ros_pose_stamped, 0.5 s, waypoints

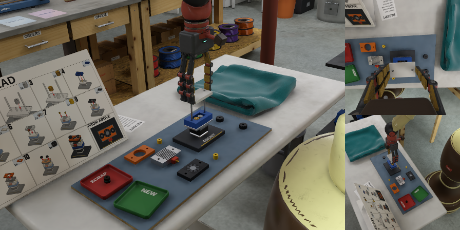R 552 -297 165, 1 0 -100, -11 -99 0, 77. Camera 4 551 631, 53 -70 -47, -81 -58 -6
pose: {position: {x: 0.5520, y: -0.2973, z: 0.1648}, orientation: {x: -0.998, y: 0.058, z: -0.003, w: 0.002}}
gripper: {position: 0.0770}

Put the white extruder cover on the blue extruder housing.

pose: {position: {x: 0.5521, y: -0.2978, z: 0.1104}, orientation: {x: -0.998, y: 0.060, z: -0.003, w: 0.001}}
gripper: {position: 0.0713}
